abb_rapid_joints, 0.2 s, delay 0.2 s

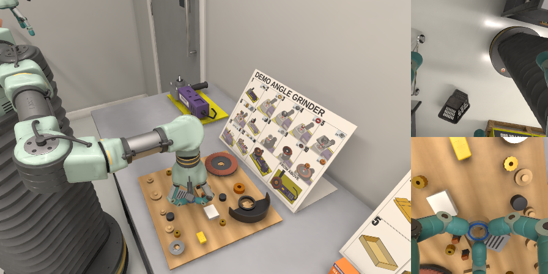R joints 100 136 -103 97 -130 102 27, 3 -687 63, 0 0 -100, 12 99 0, 25, tips 0 -22 132, 17 10 132, -17 10 132. L joints 115 48 -83 115 -113 133 -68, 391 226 338, 0 0 -100, 0 -100 0, 142, tips 0 82 147, 71 -41 147, -71 -41 147. Torso joints 401. Base. Camera -449 -882 663, 75 25 -61, 32 -95 0
T_ROB_R: MoveAbsJ [99.6,136.1,-102.6,97.2,-129.6,102.3,27.0], vmax, fine, tool0;
T_ROB_R: g_MoveTo 25.1;
T_ROB_R: Set_thumb [0.0,-22.1,132.1];
T_ROB_R: Set_index [17.3,9.6,132.2];
T_ROB_R: Set_middle [-17.3,9.6,132.1];
T_ROB_L: MoveAbsJ [114.6,48.3,-83.1,115.0,-112.6,133.0,-67.7], vmax, fine, tool0;
T_ROB_L: g_MoveTo 142.1;
T_ROB_L: Set_thumb [0.0,82.0,146.6];
T_ROB_L: Set_index [71.1,-41.0,146.5];
T_ROB_L: Set_middle [-71.1,-41.0,146.5];
Set_torso [401.1];
Set_base [0.0,0.0,0.0];

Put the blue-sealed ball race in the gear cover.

T_ROB_R: MoveAbsJ [100.2,128.9,-99.4,108.0,-132.2,110.2,40.7], vmax, fine, tool0;
T_ROB_R: g_MoveTo 10.4;
T_ROB_R: Set_thumb [0.0,-19.7,130.5];
T_ROB_R: Set_index [14.4,7.9,130.4];
T_ROB_R: Set_middle [-15.3,7.8,130.9];
T_ROB_L: MoveAbsJ [114.6,48.3,-83.0,115.1,-112.6,132.9,-67.6], vmax, fine, tool0;
Set_base [0.0,0.2,0.0];
